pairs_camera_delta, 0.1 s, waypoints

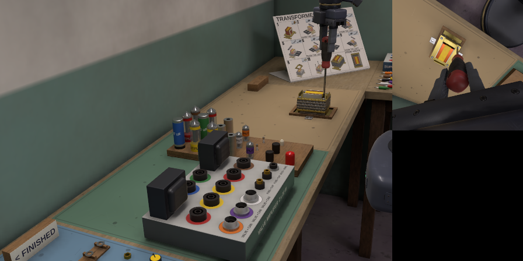R 416 -265 1387, 4 93 37, 34 34 -88, 32. Base. Camera 1329, -7 -93 -37

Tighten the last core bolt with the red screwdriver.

position x=+0 y=+4 z=+1 rotation rx=+0.1 ry=+6.1 rz=+2.5 grip=-8 | base forward=+0 left=+1 turn_left=+0.0
